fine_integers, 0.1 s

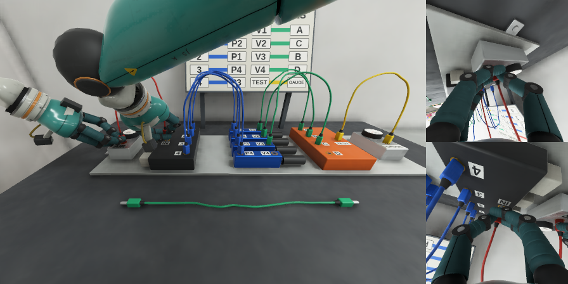R 565 127 76, 70 -6 -71, -19 94 -27, 0, tips 0 -8 144, 12 -4 141, -12 13 146. L 564 262 62, 53 -49 -69, 83 47 31, 0, tips 0 7 143, 12 6 141, -12 -12 147. Base. Head 0 29. Camera 197 0 249, 88 0 -48, 0 -100 0
56550,12728,7595,-3657,23509,-2324,0,0,-751,14424,1152,-391,14134,-1152,1306,14609,56416,26176,6244,13072,19443,-1506,0,0,746,14319,1151,567,14139,-1151,-1236,14654,0,0,0,14,5000

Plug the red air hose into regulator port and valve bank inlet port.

56746,12727,7390,-3670,23568,-2340,0,0,1949,12724,1152,-1691,13334,-1152,-1694,13009,56302,26082,5130,13192,19602,-1540,0,0,-2033,12536,1152,1856,13289,-1152,1574,13254,2,-11,-1,14,5000
